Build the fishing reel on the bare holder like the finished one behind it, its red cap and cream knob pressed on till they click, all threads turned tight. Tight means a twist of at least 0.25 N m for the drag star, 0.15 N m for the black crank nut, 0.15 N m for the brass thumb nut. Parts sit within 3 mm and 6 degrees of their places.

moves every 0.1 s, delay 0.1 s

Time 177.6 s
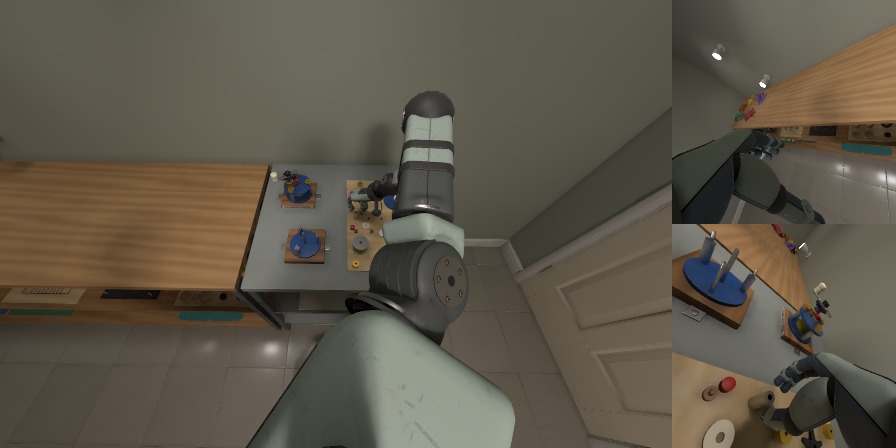C555 R517668383500600500414499552028t513519605i519559606m505560605r492534555e540558348 L363578242500600500581500442080t513510603i518411604m503411605r489410602e408530166 E446555

hold
hold
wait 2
R500498498
hold
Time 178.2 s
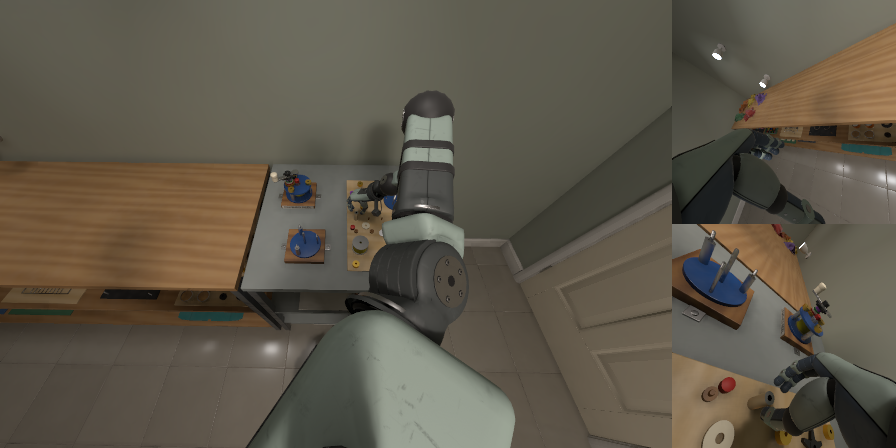C555 R517668383500600500414499552028t513519605i519559606m505560605r492534555e540558348 L363578242500600500581500442080t513510603i518411604m503411605r489410602e408530166 E446555

hold
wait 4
R500502499
R500505499
R501510499
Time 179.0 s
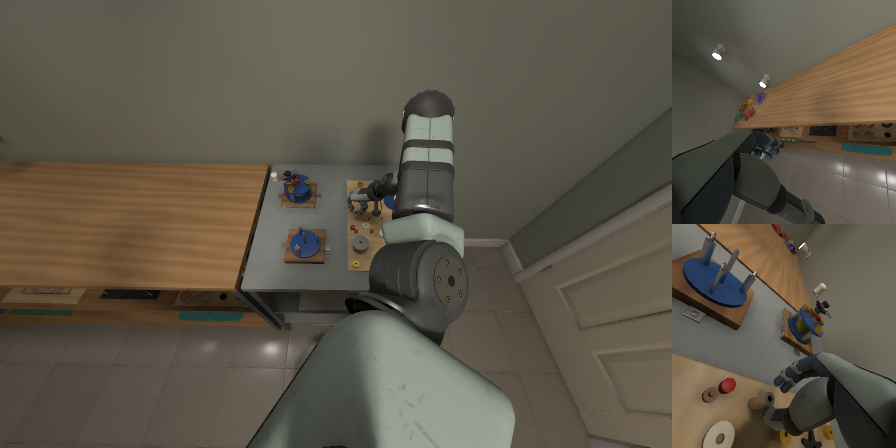C555 R517668383500600501414499552028t513519605i519559606m505560605r492534555e540558348 L363578242500600500581500442080t513510603i518411604m503411605r489410602e408530166 E446555

R501512499
R501511499
R500508498
R500504498
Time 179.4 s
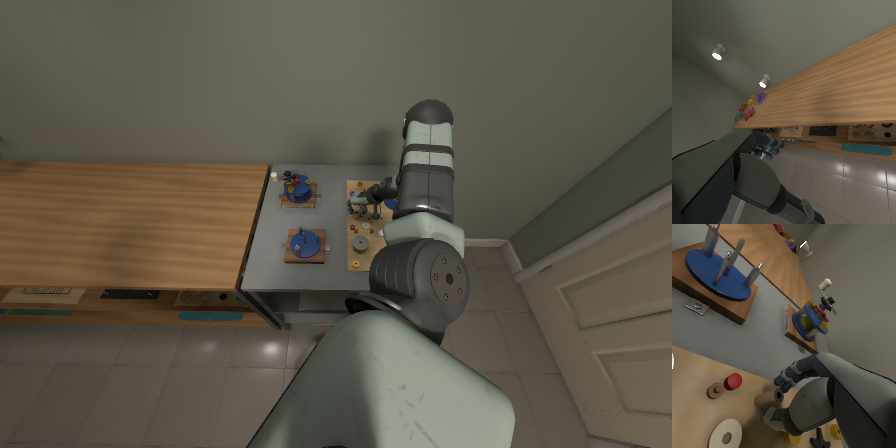C555 R517673383500600500414499552028t513519605i519559606m505560605r492534555e541562349 L363578242500600500581500442080t513510603i518411604m503411605r489410602e408530166 E446555

hold
R500499499
hold
Rt500503500i500496500m500498500
Rt500506500i500493500m500495500
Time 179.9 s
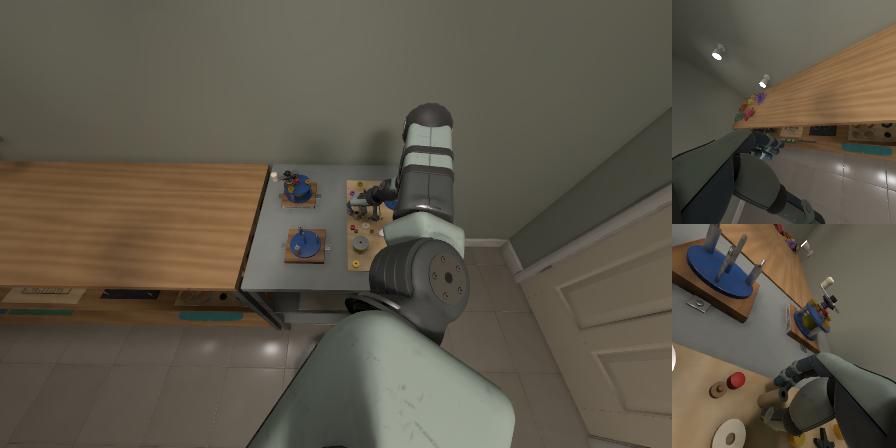C555 R517674383500600500414499552028t513519605i519559606m505560605r492534555e542564349 L363578242500600500581500442080t513510603i518411604m503411605r489410602e408530166 E446555

Rm500495500
Rt500505500i500493500m500495500
Rt500504500i500493500m500494500
Rt500504500i500493499m500495500
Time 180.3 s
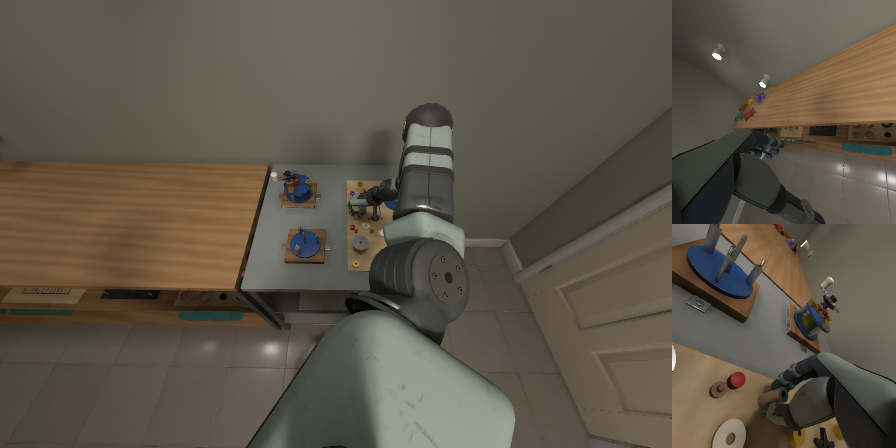C555 R517674383500600500414499552014t513525605i520551606m505554605r492534555e542564349 L363578242500600500581500442080t513510603i518411604m503411605r489410602e408530166 E446555

Rt500501500i500497499m500494500
Ri500499499m500494500
Rt500503499i500497499m500499499
Rt501508498i499495499m500499498r500500499
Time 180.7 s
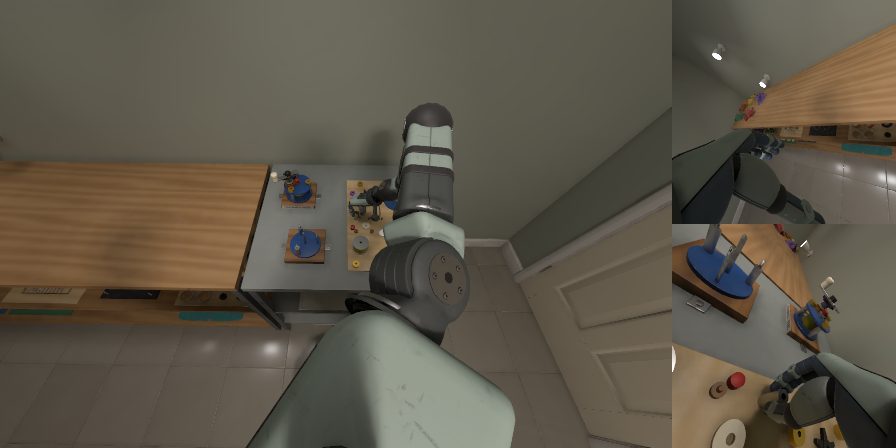C555 R517674383500600500414499552010t513525605i520548606m505548606r492534555e542564349 L363578242500600500581500442080t513510603i518411604m503411605r489410602e408530166 E446555

Rt500507498i499496499r500500498
Rr500500497
hold
Rt501505499r500500498
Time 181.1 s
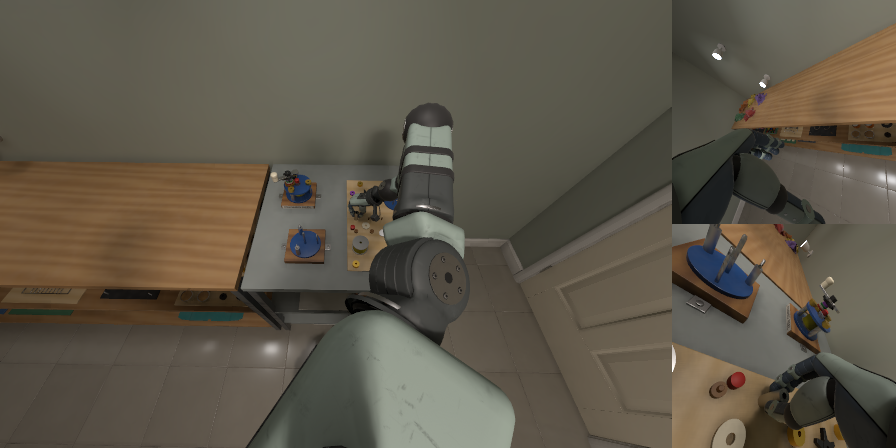C555 R517674383500600500414499552009t512527604i520547606m505550605r492534553e542564349 L363578242500600500581500442080t513510603i518411604m503411605r489410602e408530166 E446555

hold
hold
R501495499
R500490499t501506499r500501499e498492499
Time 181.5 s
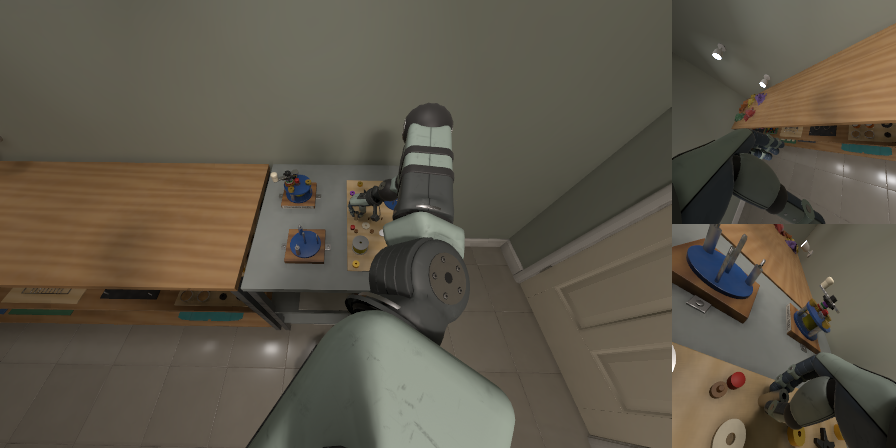C555 R517674383500600500414499552009t512527605i520547606m505550605r492534552e542564349 L363578242500600500581500442080t513510603i518411604m503411605r489410602e408530166 E446555

R498480498e494482498
R495471495e490472496
R487468487t501506498
R478472479
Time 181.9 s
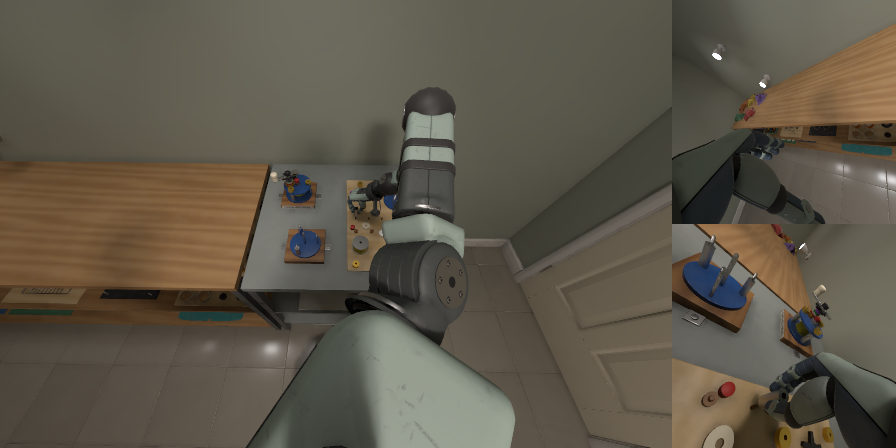C555 R516665382500600501414499552009t512527605i520547606m505549605r492535551e539556348 L363578242500600500582500442080t513510603i518411604m503411605r489410602e408530166 E446555

R469478472r500500499
R464483468i499495498
R462485466m500497499
R463485466t501507499
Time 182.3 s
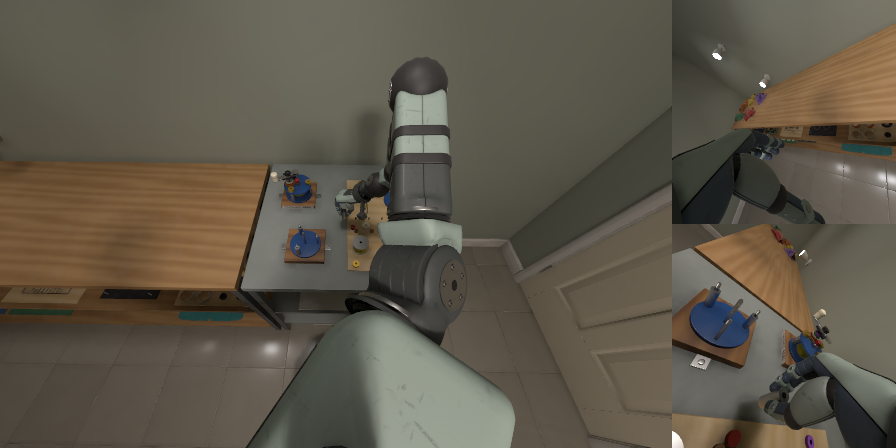C555 R503656371500600501415499552009t512527604i520547605m505549605r492535550e531545345 L363578242500600500582500442080t513510603i518411604m503411605r489410602e408530166 E446555

R463485466
R464486467
R468490471
R474495476
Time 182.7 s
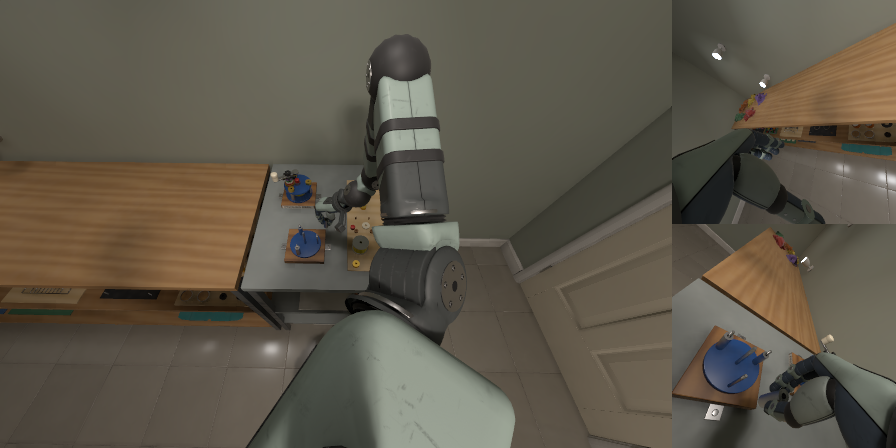C555 R487651357500600501415499552008t512527605i520547605m506549605r492535550e520537342 L363578242500600500582500442080t513510603i518411604m503411605r489410602e408530166 E446555

R484502485
R493505493
R499504498
R501501499
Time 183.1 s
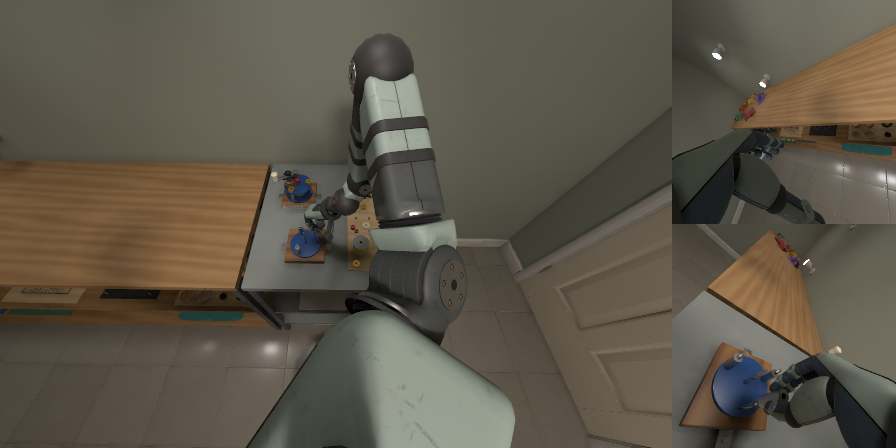C555 R481652352500600501415499552008t512527605i520547605m506549605r492535550e514536341 L364578242500600500581500442080t513510603i518411604m503411605r489410602e409530166 E446555

hold
hold
hold
hold
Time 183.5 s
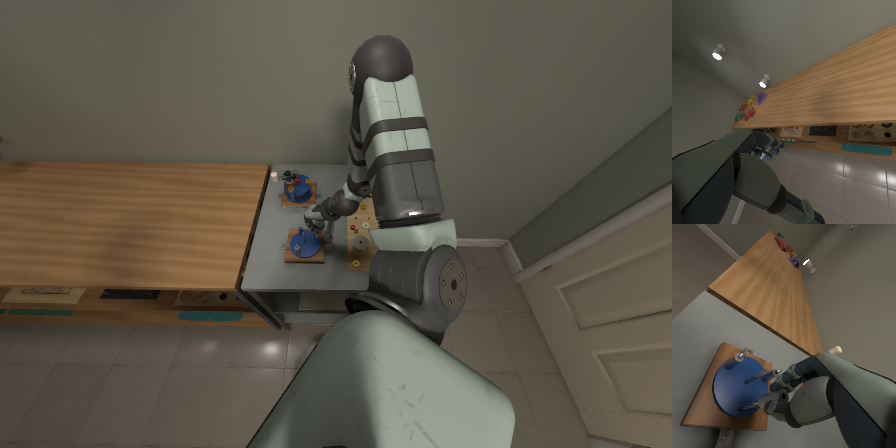C555 R481652352500600501415499552008t512527605i520547605m506549605r492535550e514537341 L364578242500600500581500442080t513510603i518411604m503411605r489410602e408530166 E446555

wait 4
R501500500
hold
hold
Rt502507498i499496499m500498500
hold
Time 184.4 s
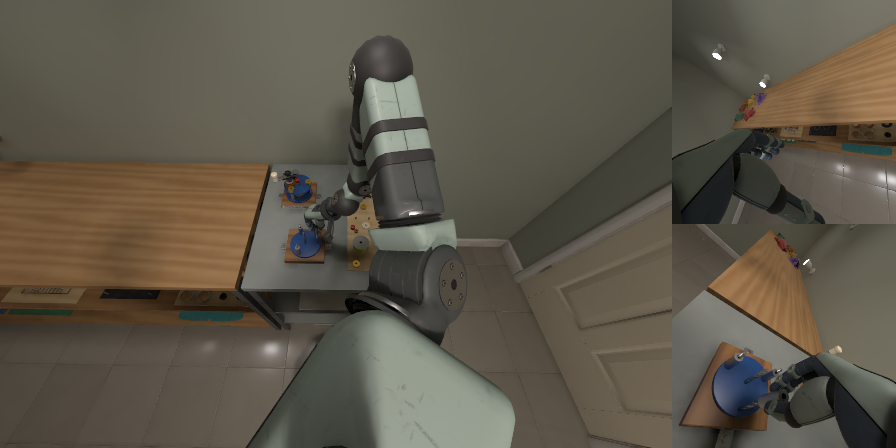C555 R481652352499600500415499552008t512527605i520547605m506549605r492535550e514537341 L364578242500600500581500442080t513510603i518411604m503411605r489410602e408530166 E446555

R501500499500500499500
R500501499500500497500
R500503499499500496500
R500503500
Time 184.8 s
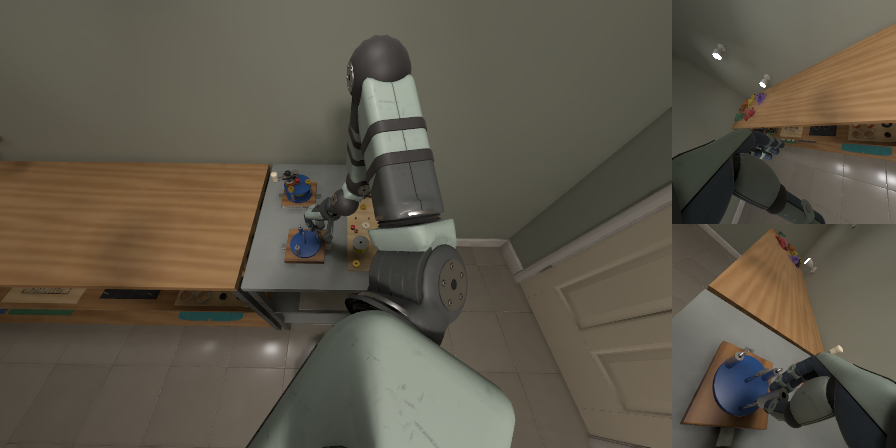C555 R481652352501600500415501552008t513527605i520548606m506549606r492535550e513537341 L364578242500600500581500442080t513510603i518411604m503411605r489410602e408530166 E446555

R501502500
hold
hold
R501500499
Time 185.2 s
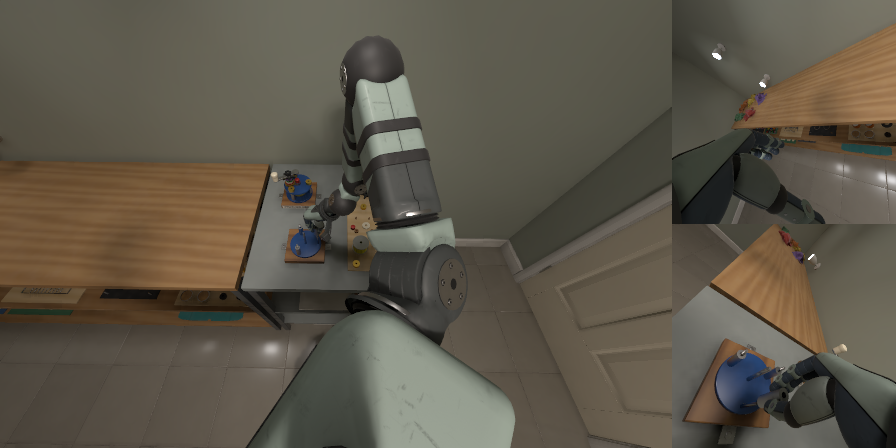C555 R481653352504600499415503552008t513527605i520548606m506549606r492535550e511537340 L364578242500600500581500442080t513510603i518411604m503411605r489410602e409530166 E446555

hold
hold
hold
R501499499
hold
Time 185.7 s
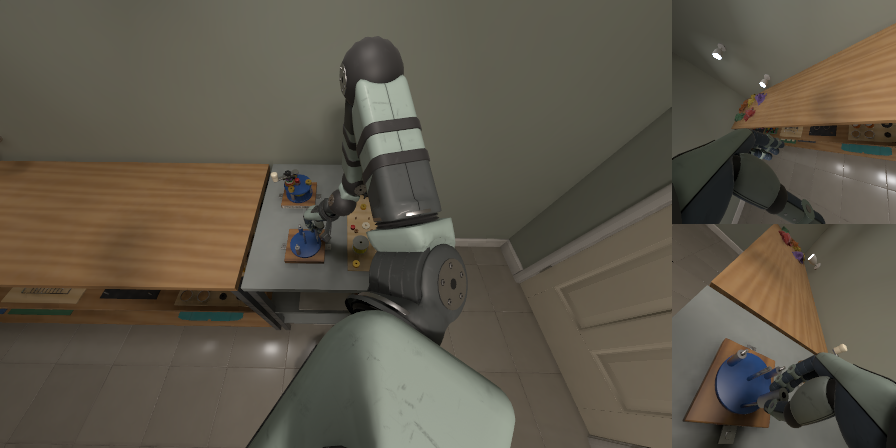C555 R481654352504600499415503552008t513527605i520548606m506549606r492535550e511537340 L364578242500600500581500442080t513510603i518411604m503411605r489410602e408530166 E446555

hold
R501499499501499502500
hold
R501500499501500502500
R501501499
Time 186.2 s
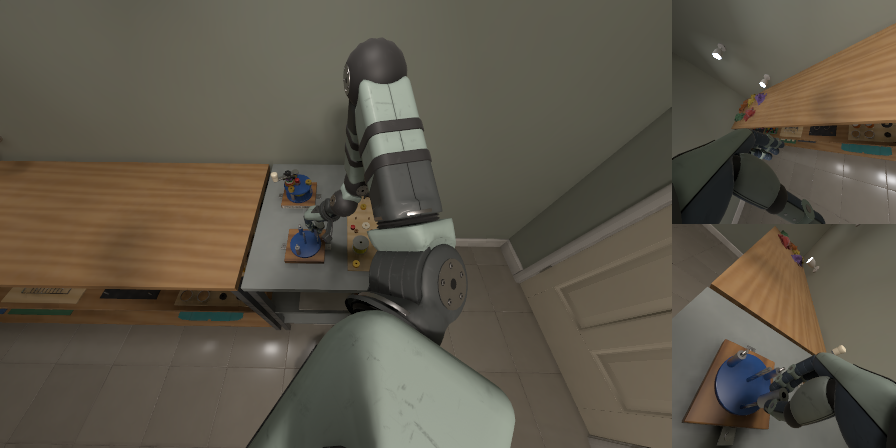C555 R481653352502600500414501551008t513527605i520548606m506549606r492535550e512538341 L364578242500600500581500442080t513510603i518411604m503411605r489410602e408530166 E446555

R501503499
R501504500
R501504500t500507498
R501503499
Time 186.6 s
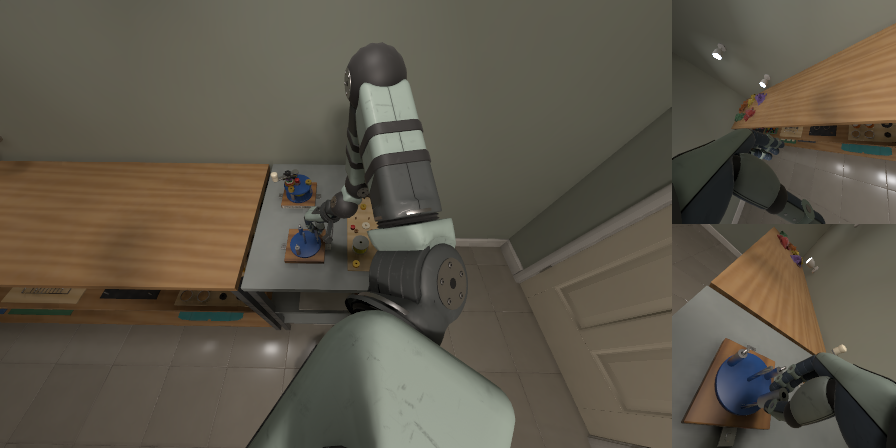C555 R481655352501600501414501552008t513527605i520548606m506549606r492535550e513539342 L364578242500600500581500442080t513510603i518411604m503411605r489410602e408530166 E446555

hold
R500500499
hold
hold
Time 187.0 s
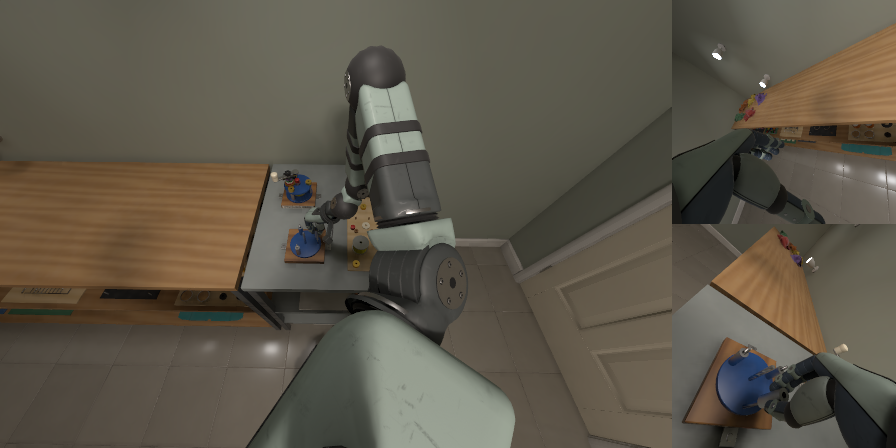C555 R481656352501600501414500552008t513527605i520548606m506550606r492535550e513540343 L364578242500600500581500442080t513510603i518411604m503411605r489410602e408530166 E446555

R501503499
R501507499
R501514499
R501519500
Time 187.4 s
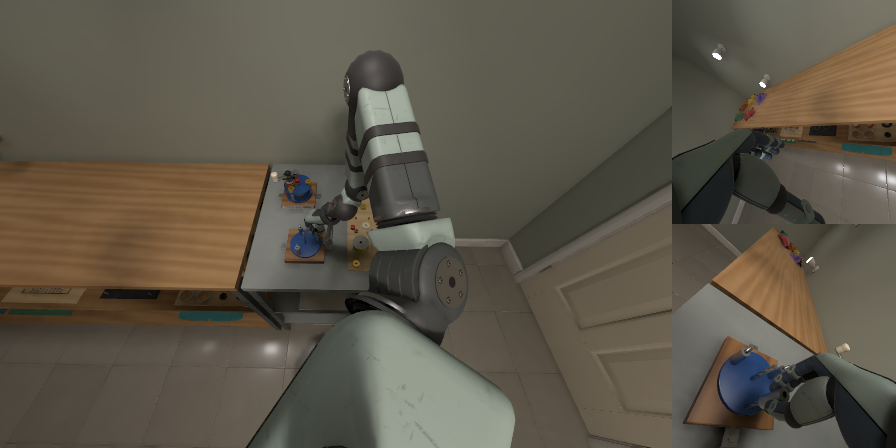C555 R481658352501600501414500552008t513527605i520547606m506550606r492535550e512542343 L364578242500600500581500442080t513510603i518411604m503411605r489410602e408530166 E446555

R501522500
R501522500e501523509
R501517499
R501511499
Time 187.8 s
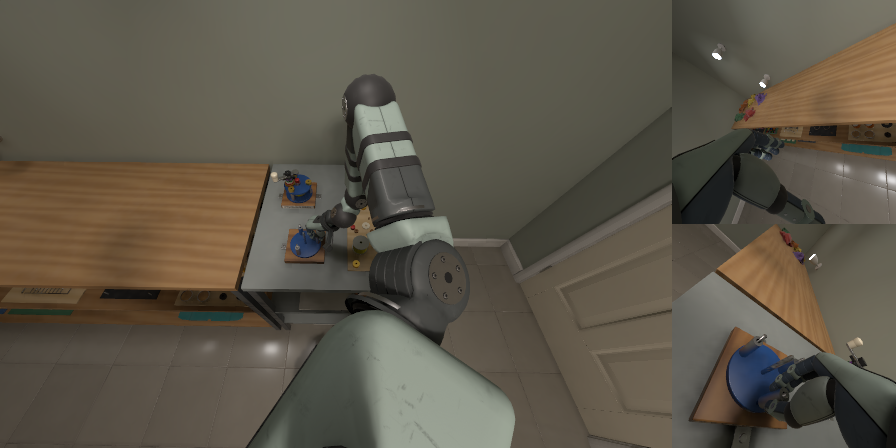C555 R481667352501600501414501551008t512527605i520547606m506550606r492535550e512551347 L364578242500600500581500442080t513510603i518411604m503411605r489410602e408530166 E446555

R501505499
hold
hold
R501500499t501503499i500498499m500498499
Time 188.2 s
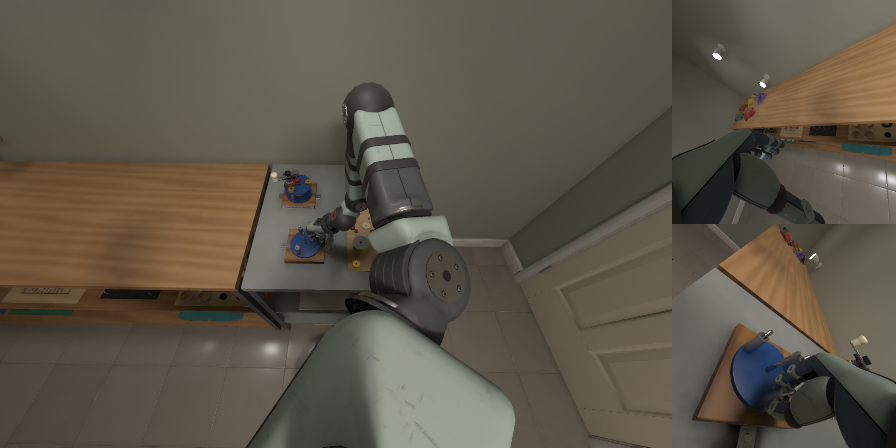C555 R481669352501600501414500551008t512527605i520547606m506550606r492535550e512554348 L364578242500600500581500442080t513510603i518411604m503411605r489410602e408530166 E446555

Rt500499500i500499500m500499500
Ri500501500m500501500
hold
Rt500499500i500502500m500502500
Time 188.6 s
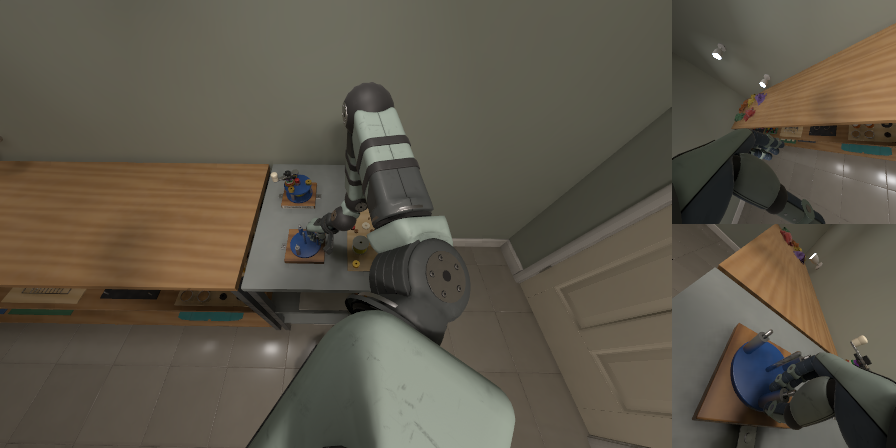C555 R481670352501600501414500551011t512526605i520548606m506550606r492535550e512554348 L364578242500600500581500442080t513510603i518411604m503411605r489410602e408530166 E446555

Rm500502500
Rt500495500i499506500m500506500
Rt500494500i499509500m500507500r500499503
Rt500496500r500499504
Rm500502499r500499504
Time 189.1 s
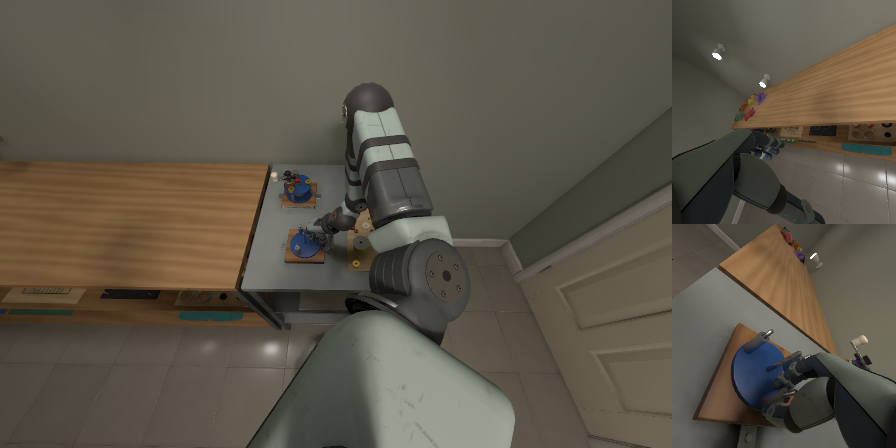C555 R481670352501600501414501551020t512522605i520554606m506556606r492534550e512555348 L364578242500600500581500442080t513510603i518411604m503411605r489410602e408530166 E446555

Ri500501499r500500503
Rt501501500
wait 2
R501495499t500498499i500502500m500502500
R501490499t500495499i500505500m500505500
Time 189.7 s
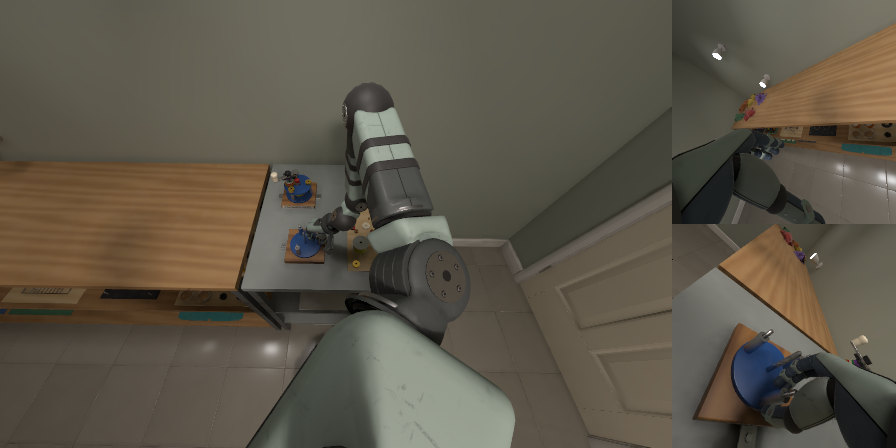C555 R481670352501600501414501551024t513521605i520558605m506558605r492534555e512555348 L364578242500600500581500442080t513510603i518411604m503411605r489410602e408530166 E446555

R500480499t500491500i500508500m500508500
R501471499t500489500i500510500m500510500
R506467499t500489500i500511500m500511500
R514469498t500489500i500511500m500511500
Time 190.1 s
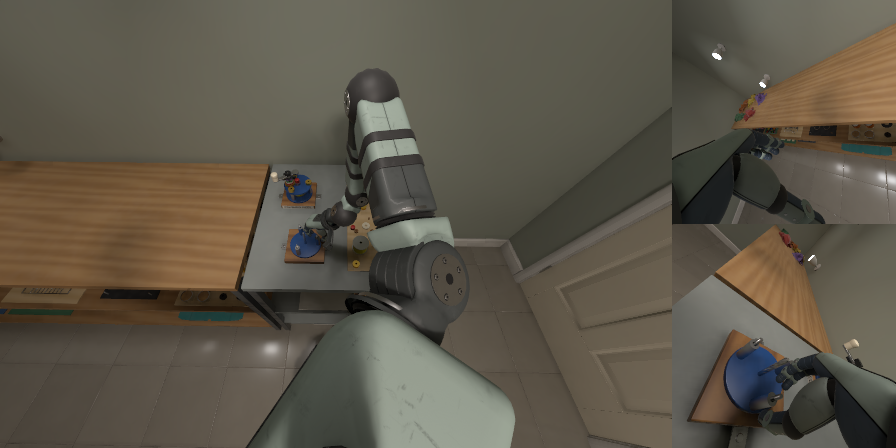C555 R481662352501600501414500551040t513513604i520566605m506566605r492534555e513547345 L364578242500600500581500442080t513510603i518411604m503411605r489410602e408530166 E446555

R527482498t500489500i500511500m500511500
R539497498t500491500
R547509498t500495500
R550514499500500501500
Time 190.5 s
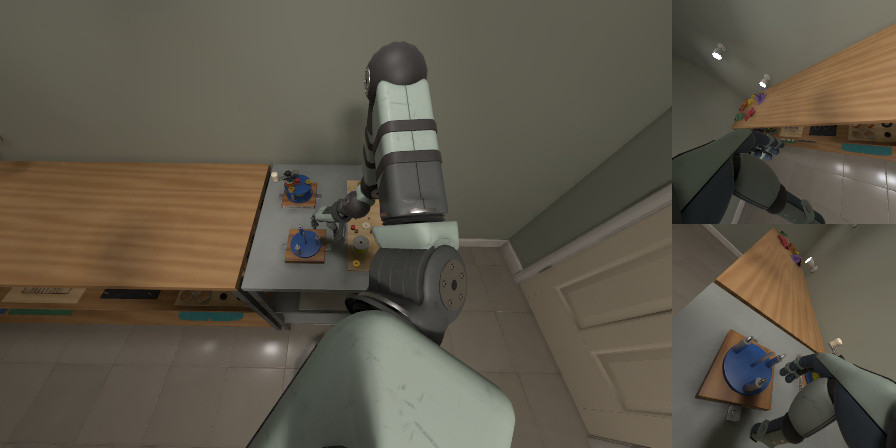C555 R491654352501600501414500552066t513500604i520579605m506579605r492534555e522540344 L364578242500600500581500442080t513510603i518411604m503411605r489410602e409530167 E446555

R549516499500500501500
R547516497
R540518497
R530518497
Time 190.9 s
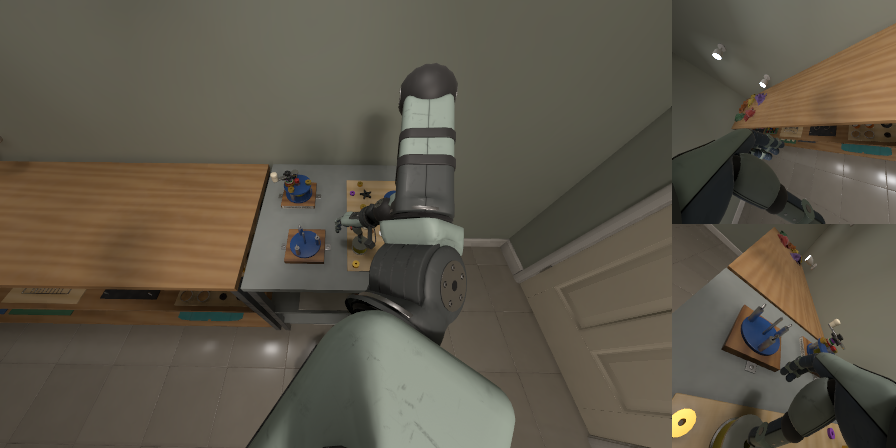C555 R511661351500600501414500552069t513498604i520580605m506580605r492534555e537548346 L363578242500600500581500442080t513510603i518411604m503411605r489410602e408530166 E446555

R518515499
R508511499
R502506499
R500502499
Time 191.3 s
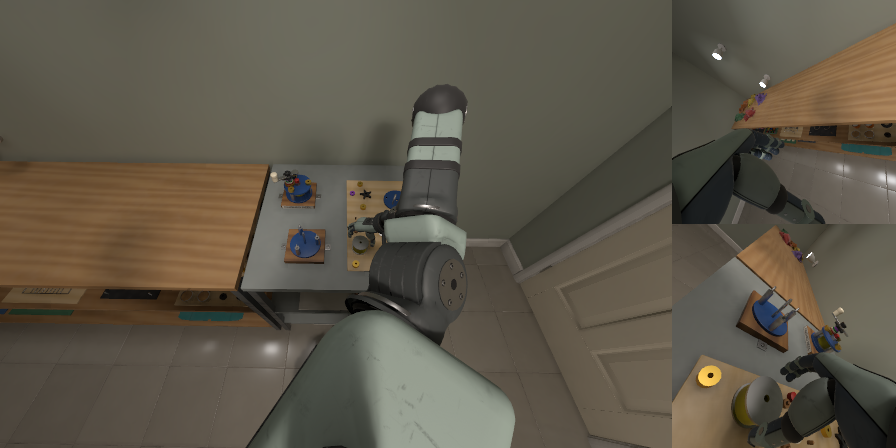C555 R519667351500600501414500551069t513498604i520580605m506580605r492534555e544555347 L363578242500600500581500442080t513510603i518411604m503411605r489410602e408530166 E446555

hold
hold
hold
hold
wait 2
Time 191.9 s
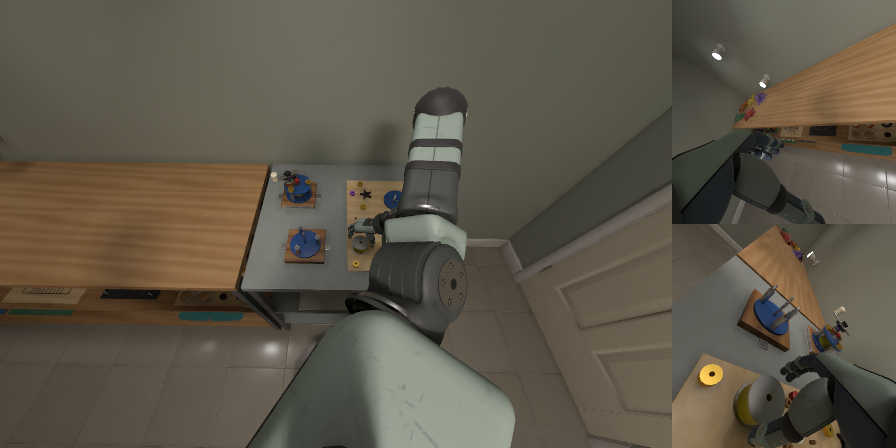C555 R520668351500600501414500552069t513498604i520580605m506580605r492534555e544556347 L363578242500600500581500442080t513510603i518411604m503411605r489410602e408530166 E446555

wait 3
R500499498
hold
R500499499
hold
hold
R500502499
R500505499
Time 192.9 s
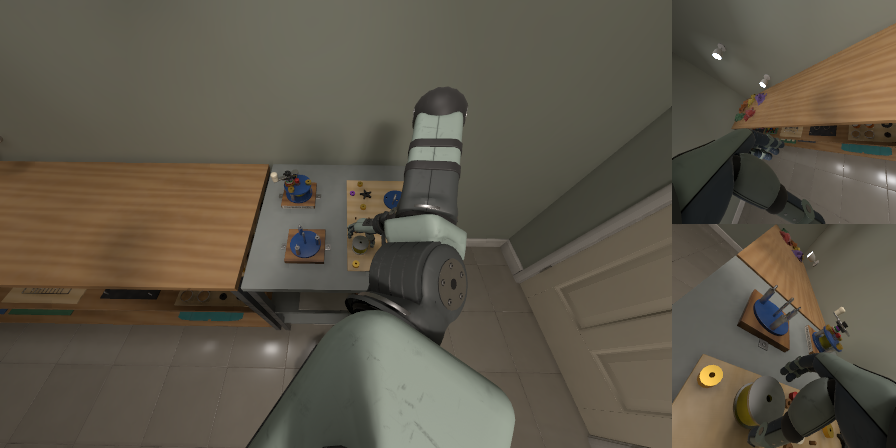C555 R519668351500600501414500552069t513498604i520580605m506580605r492534555e544556347 L363578242500600500581500442080t513510603i518411604m503411605r489410602e408530166 E446555

R500509499
R500512499
R500512498
R501509498
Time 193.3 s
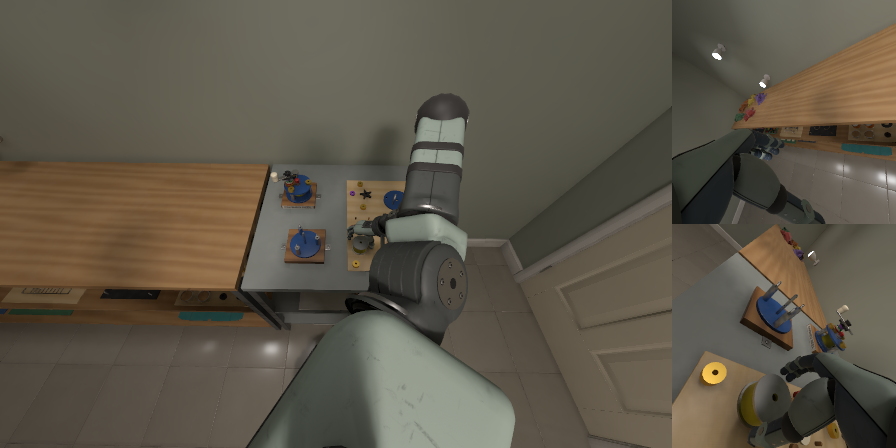C555 R519672351500600501414500551069t513498604i520580605m506580605r492534555e546559347 L363578242500600500581500442080t513510603i518411604m503411605r489410602e408530166 E446555

R501504499
hold
hold
Rt500502500i500497500m499498500
R500499499t500505500i500494500m499495500
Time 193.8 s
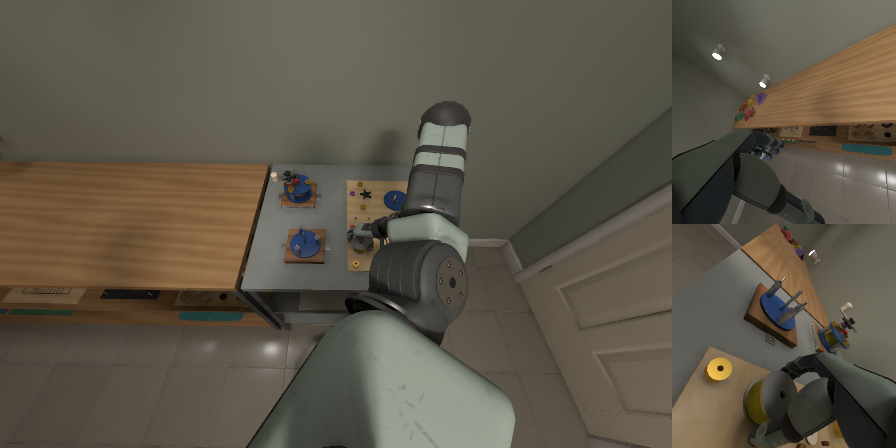C555 R519674350501600501414500552069t513498604i520580605m506580605r492534555e548562347 L363578242500600500581500442080t513510603i518411604m503411605r489410602e408530166 E446555

Rt500505500i500494500m500495500
Rt500505500i500494500m500495500
Rt500505500i500494500m500495500
Rt500505500i500494500m500495500
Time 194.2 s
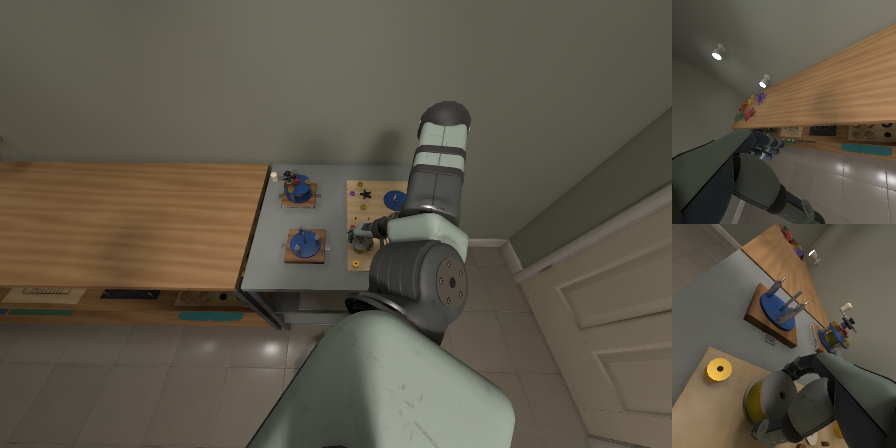C555 R519674350501600501414500552057t513504604i520572605m505574605r492534555e548562347 L363578242500600500581500442080t513510603i518411604m503411605r489410602e408530166 E446555

Rt500505500i500495500m500495500
Rt500505500i500495500m500495500
Rt500501500i501500500m500495500
Rt500499500m500495500
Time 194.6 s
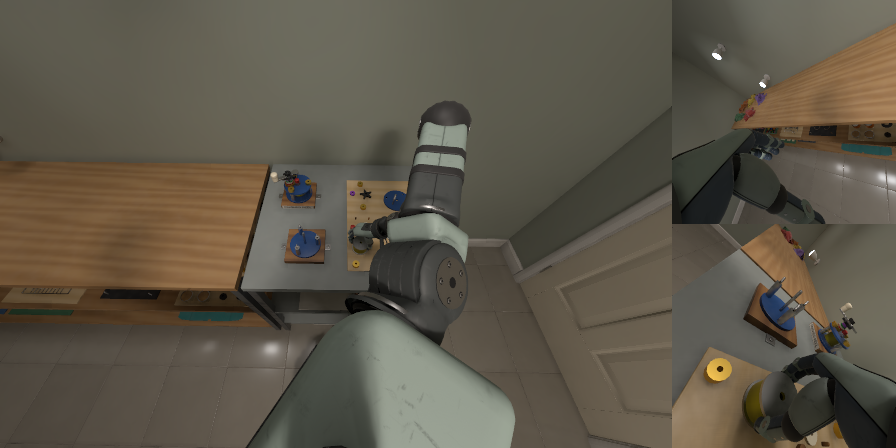C555 R519674350501600501414500551047t513508604i520568605m505568605r492534555e548562347 L363578242500600500581500442080t513510603i518411604m503411605r489410602e408530166 E446555

Rm500495500
Rt500505500i499498500m500499500
Rt500510500i499496500m500499500r500500499
Rt501515499i499494500m500497499r500500497
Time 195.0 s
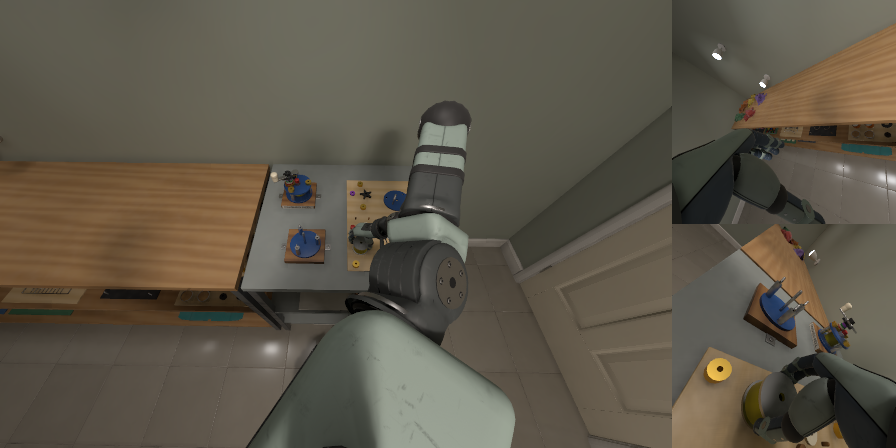C555 R519674350500600501414500552046t513507604i520568605m505566605r492534555e548562347 L363578242500600500581500442080t513510603i518411604m503411605r489410602e408530166 E446555

Rt501512499m500495499
Rt501512499i500492499m500493498
Rr500500498
Rt500511499r500500498
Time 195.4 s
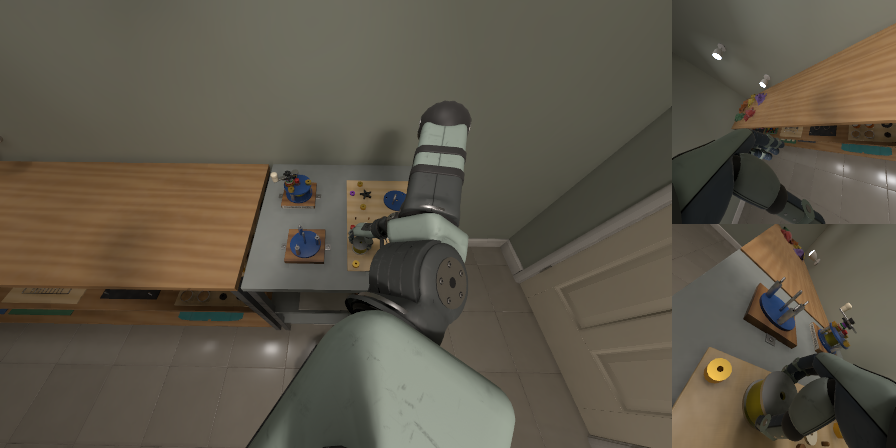C555 R519674350500600501414500552044t513510605i520567605m505566605r492534552e548562347 L363578242500600500581500442080t513510603i518411604m503411605r489410602e408530166 E446555

hold
Rm500494499r500500498
R500494499
R500487499
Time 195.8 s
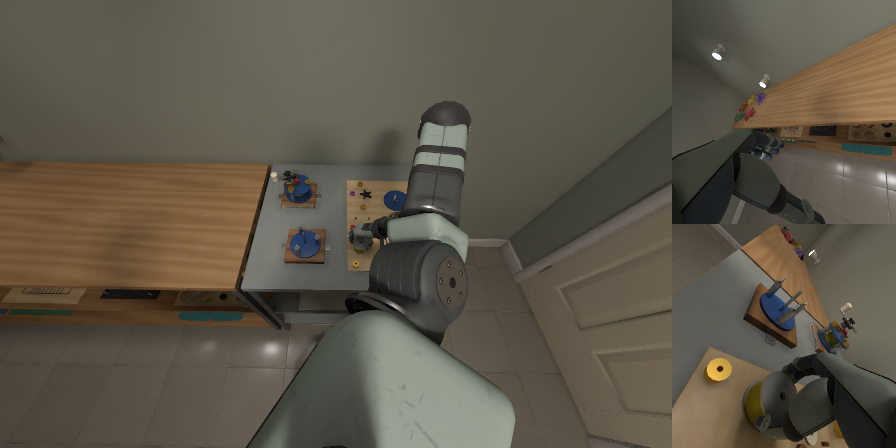C555 R519674350500600501414500552044t512509604i520567605m505566605r492534550e548562347 L363578242500600500581500442080t513510603i518411604m503411605r489410602e408530166 E446555

R500475499t501512499i499494500r500501498
R498465499
R491459499
R481460499e473461490
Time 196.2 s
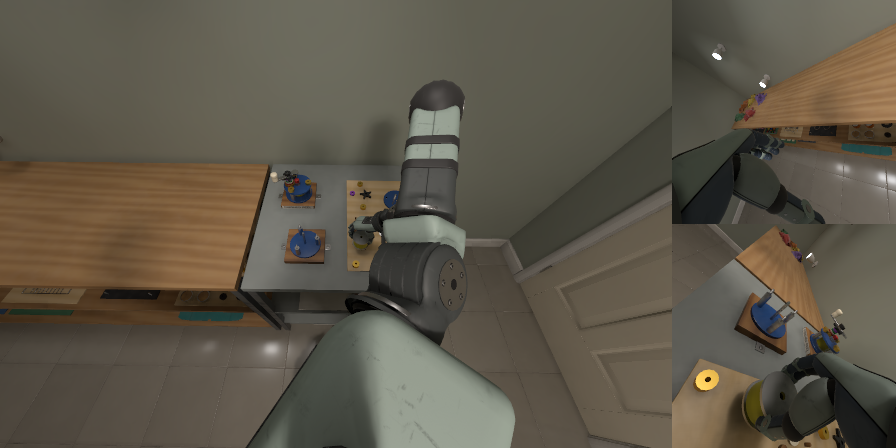C555 R518663350500600501414500552044t512510604i520567606m505566605r492535548e541553347 L363578242500600500582500442080t513510603i518411604m503411605r489410602e408530166 E446555

R467469500i499493499r499501499e471466489
R455478501e466475490
R447486501e459481492
R444489501e454485490
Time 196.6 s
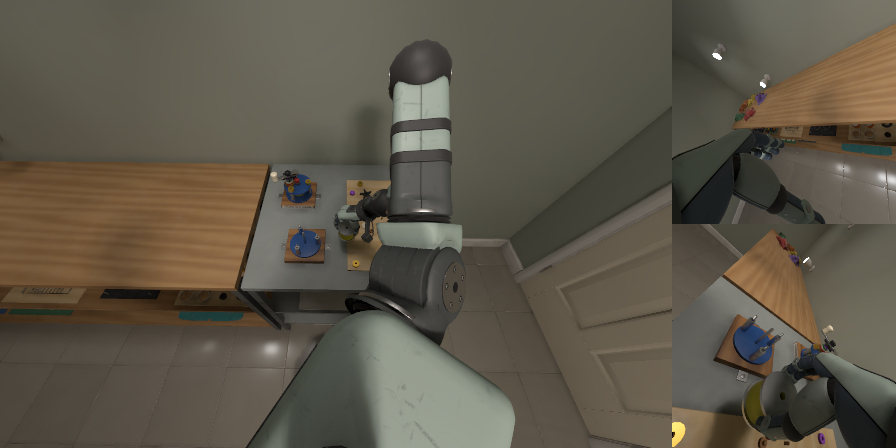C555 R503651351500600501414500552044t512510604i520567605m505566605r491536547e529539343 L363578242500600500582500442080t513510603i518411604m503411605r489410602e408530167 E446555

R443491501
R445491501
R450494500
R458497500
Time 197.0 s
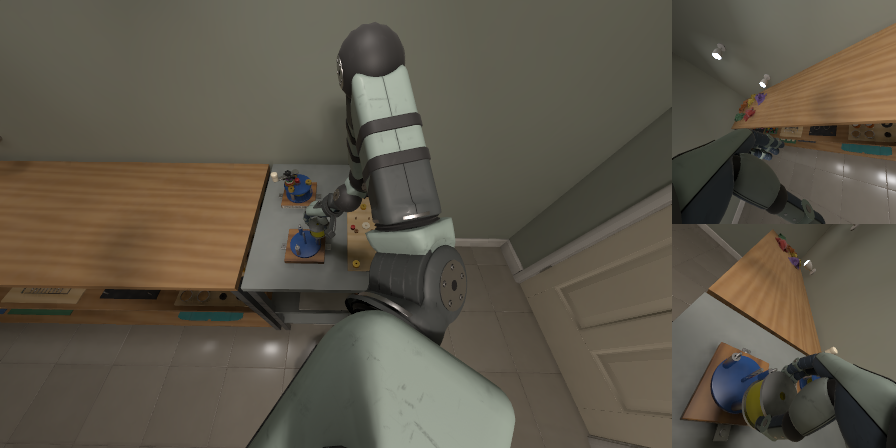C555 R480648352500600501414500551044t512510604i520567605m505566605r491536547e510533337 L364578242500600500582500442080t513510603i518411604m503411605r489410602e409530166 E446555

R474502500
R488505500
R497505500
hold
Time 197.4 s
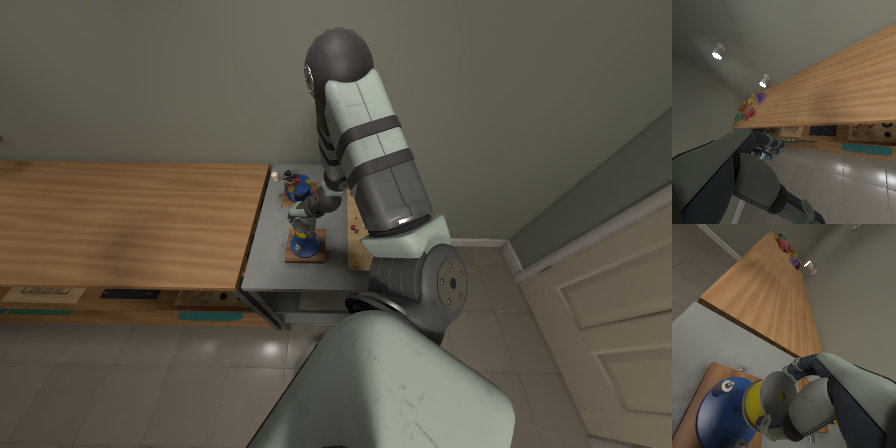C555 R470649352500600501414500552044t512510604i520567605m505566605r491536547e499533334 L364578242500600500581500442080t513510603i518411604m503411605r489410602e409530166 E446555

hold
hold
hold
hold
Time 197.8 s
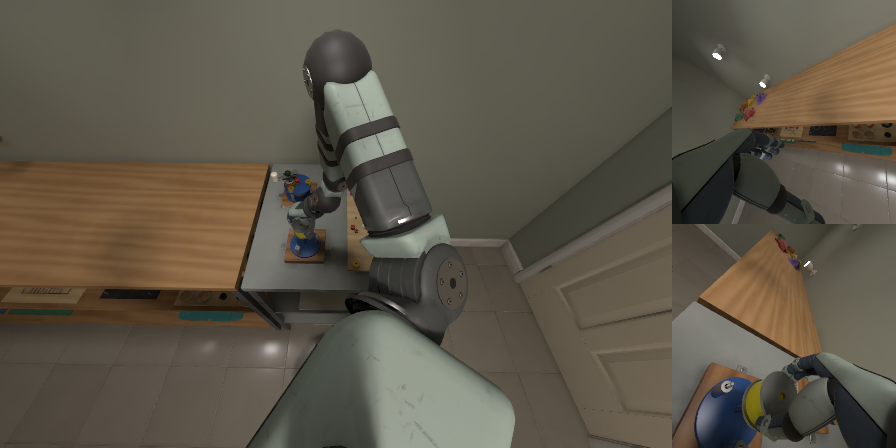C555 R469649352500600501414500552044t512510604i520567605m505566605r491536547e499534334 L364578242500600500581500442080t513510603i518411604m503411605r489410602e409530166 E446555

R502499500
hold
R502499500t502512499
hold
hold
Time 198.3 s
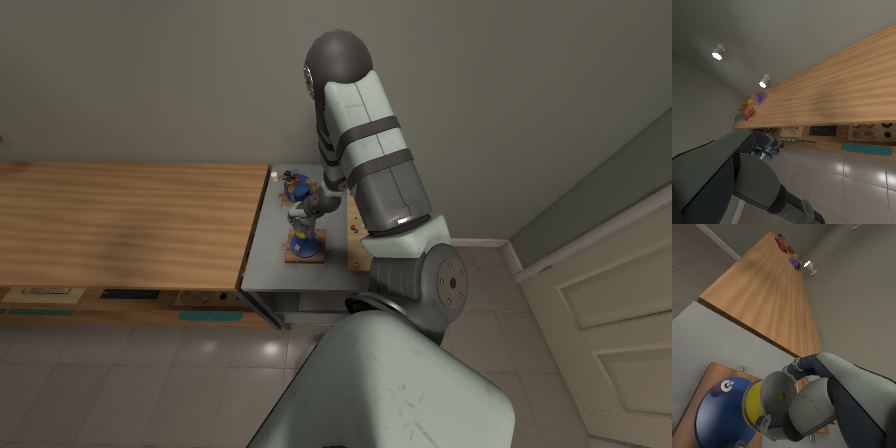C555 R470649352500600501414500552044t513510604i520567605m505566605r491536547e499534334 L364578242500600500581500442080t513510603i518411604m503411605r489410602e408530166 E446555

hold
hold
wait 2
R501501500
R500502500500500501500
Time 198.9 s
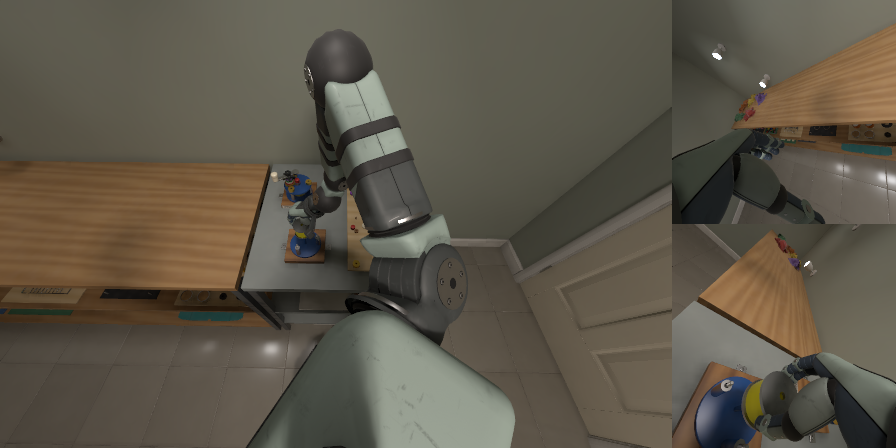C555 R470649352500600501414500552044t513509605i520567605m505566605r491536547e499534334 L364578242500600500581500442080t513510603i518411604m503411605r489410602e409530166 E446555

R500503500
R501503500
hold
hold
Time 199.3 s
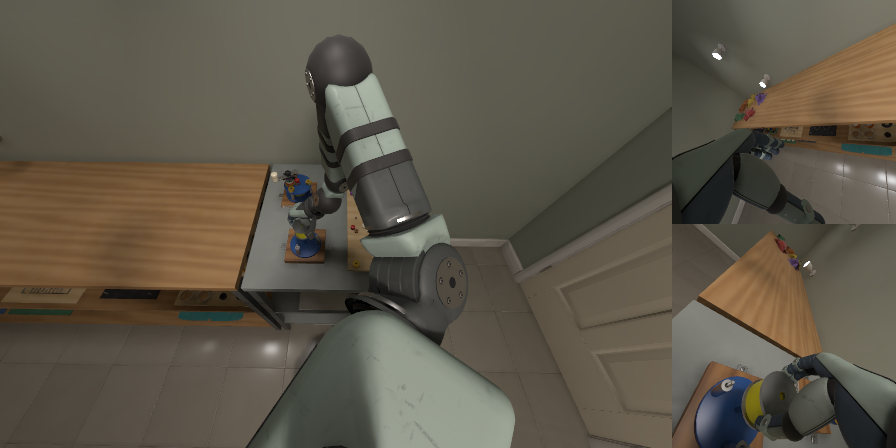C555 R470651353499600500414499552044t513509605i520567605m505566605r491536547e499536335 L364578242500600500581500442080t513510603i518411604m503411605r489410602e409530166 E446555

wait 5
R500499499500501500500
R500500499
R501501499t500512499i500494499
R501503499
